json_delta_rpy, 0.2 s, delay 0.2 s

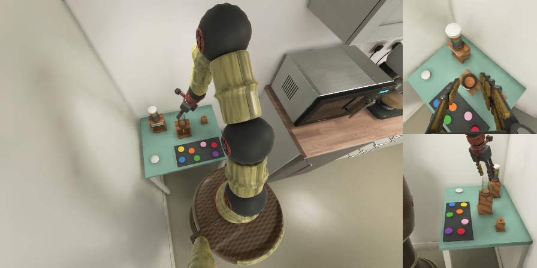R 608 -26 259, 36 22 -91, 52 -86 0, 53. Camera 37 159 1083, 41 -23 -88, -49 -87 0

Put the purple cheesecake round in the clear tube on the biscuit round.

{"arm": {"position": {"x": -38.1, "y": -15.3, "z": -17.5}, "rotation": {"roll": -0.1, "pitch": 0.0, "yaw": -0.3}}}
